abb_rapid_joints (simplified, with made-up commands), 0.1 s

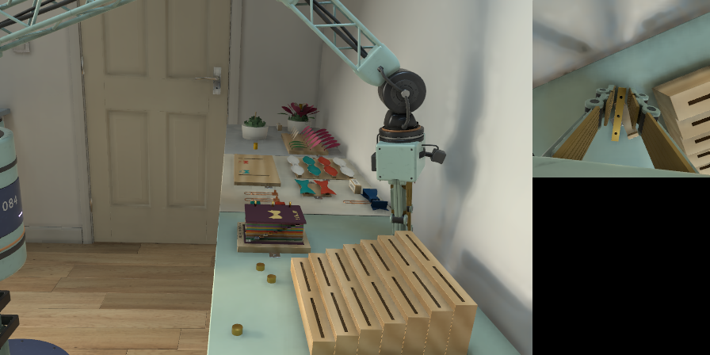R joints 8 63 66 0 42 20, 1062 -148 38, 15 -2 -99, -48 -88 -6, 27. Torso joints 149. Base. Camera 701 -1068 466, 5 95 -30, 100 -3 6
MoveAbsJ [8.3,62.8,66.2,0.5,42.4,20.1], v10, fine, tool0;
g_MoveTo 27.1;
Set_torso [149.2];
Set_base [0.0,0.0,0.0];

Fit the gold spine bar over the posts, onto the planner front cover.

g_MoveTo 0.2;
Set_base [0.1,0.0,0.0];
